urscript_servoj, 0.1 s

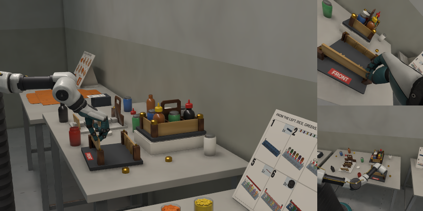R joints 18 57 61 72 -56 -26, 450 -643 962, 4 5 -100, 100 -4 3, 0, tips 15 40 124, 23 55 126, 7 55 126, -10 40 63, -19 36 59. Torso joints 457. Base. Camera 120 -2156 1431, 35 91 -23, 93 -36 -2
servoj([0.3134, 0.9987, 1.0655, 1.2555, -0.9838, -0.4606])
rq_move(255)
set_thumb([0.015, 0.040, 0.124])
set_index([0.023, 0.055, 0.126])
set_middle([0.007, 0.055, 0.126])
set_ring([-0.010, 0.040, 0.063])
set_little([-0.019, 0.036, 0.059])
set_torso([0.457])
set_base([0.000, 0.000, 0.0000])

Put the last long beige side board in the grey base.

servoj([0.3196, 0.9902, 1.0513, 1.2529, -0.9809, -0.4727])
set_thumb([0.018, 0.062, 0.115])
set_index([0.021, 0.045, 0.122])
set_middle([0.006, 0.044, 0.120])
set_little([-0.019, 0.036, 0.060])
set_base([0.000, 0.000, -0.0004])
